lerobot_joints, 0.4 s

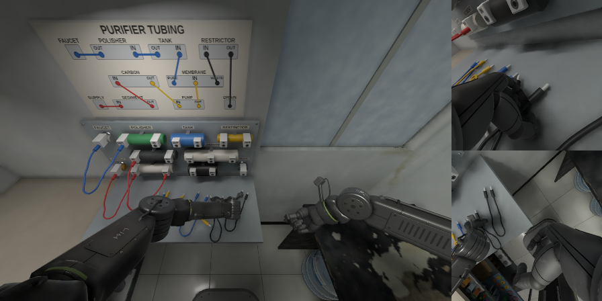R joints 14 81 -41 129 95 -51 112, 335 -191 239, -9 94 -32, 17 -30 -94, 15, tips 14 20 91, 14 59 92, 6 37 62, -8 33 55, -18 33 50. L joints 51 2 -106 59 24 -78 148, 506 25 -2, 21 -13 -97, -54 -84 0, 14, tips 14 -20 91, 14 -58 92, 5 -37 62, -8 -34 56, -18 -33 50. Torso joints 851. Base. Head 0 44. Camera 136 -2 746, 72 0 -69, 0 -100 0
{"right_j1.pos": 14.0, "right_j2.pos": 81.2, "right_j3.pos": -41.2, "right_j4.pos": 128.7, "right_j5.pos": 94.7, "right_j6.pos": -50.7, "right_j7.pos": 111.8, "right_grip.pos": 19, "right_thumb_x.pos": 14.3, "right_thumb_y.pos": 20.3, "right_thumb_z.pos": 90.9, "right_index_x.pos": 14.0, "right_index_y.pos": 58.7, "right_index_z.pos": 91.5, "right_middle_x.pos": 5.6, "right_middle_y.pos": 37.0, "right_middle_z.pos": 62.2, "right_ring_x.pos": -8.0, "right_ring_y.pos": 33.4, "right_ring_z.pos": 55.4, "right_little_x.pos": -18.0, "right_little_y.pos": 32.7, "right_little_z.pos": 50.0, "left_j1.pos": 51.3, "left_j2.pos": 2.1, "left_j3.pos": -106.3, "left_j4.pos": 59.4, "left_j5.pos": 23.5, "left_j6.pos": -77.6, "left_j7.pos": 148.4, "left_grip.pos": 18, "left_thumb_x.pos": 14.0, "left_thumb_y.pos": -20.4, "left_thumb_z.pos": 90.7, "left_index_x.pos": 14.0, "left_index_y.pos": -58.2, "left_index_z.pos": 91.7, "left_middle_x.pos": 5.4, "left_middle_y.pos": -36.7, "left_middle_z.pos": 62.3, "left_ring_x.pos": -8.3, "left_ring_y.pos": -33.7, "left_ring_z.pos": 55.9, "left_little_x.pos": -18.0, "left_little_y.pos": -32.6, "left_little_z.pos": 50.2, "t1.pos": 851.2, "forward.pos": 0.0, "left.pos": 0.0, "turn_left.pos": 0.0, "pan.pos": -0.1, "tilt.pos": 43.5}

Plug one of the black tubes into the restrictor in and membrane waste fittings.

{"right_j1.pos": 14.0, "right_j2.pos": 81.2, "right_j3.pos": -41.2, "right_j4.pos": 128.7, "right_j5.pos": 94.7, "right_j6.pos": -50.7, "right_j7.pos": 111.8, "right_grip.pos": 19, "right_thumb_x.pos": 14.4, "right_thumb_y.pos": 20.3, "right_thumb_z.pos": 90.9, "right_index_x.pos": 13.7, "right_index_y.pos": 59.3, "right_index_z.pos": 90.9, "right_middle_x.pos": 5.6, "right_middle_y.pos": 37.0, "right_middle_z.pos": 62.3, "right_ring_x.pos": -8.0, "right_ring_y.pos": 33.3, "right_ring_z.pos": 55.4, "right_little_x.pos": -17.9, "right_little_y.pos": 32.7, "right_little_z.pos": 50.1, "left_j1.pos": 51.4, "left_j2.pos": 1.8, "left_j3.pos": -106.2, "left_j4.pos": 58.7, "left_j5.pos": 23.6, "left_j6.pos": -77.4, "left_j7.pos": 148.1, "left_grip.pos": 8, "left_thumb_x.pos": 15.0, "left_thumb_y.pos": -25.4, "left_thumb_z.pos": 90.7, "left_index_x.pos": 15.0, "left_index_y.pos": -50.9, "left_index_z.pos": 91.8, "left_middle_x.pos": 4.7, "left_middle_y.pos": -36.6, "left_middle_z.pos": 62.2, "left_ring_x.pos": -8.3, "left_ring_y.pos": -33.7, "left_ring_z.pos": 56.1, "left_little_x.pos": -17.5, "left_little_y.pos": -32.7, "left_little_z.pos": 50.3, "t1.pos": 851.2, "forward.pos": -0.1, "left.pos": 0.1, "turn_left.pos": 0.0, "pan.pos": -0.1, "tilt.pos": 43.5}
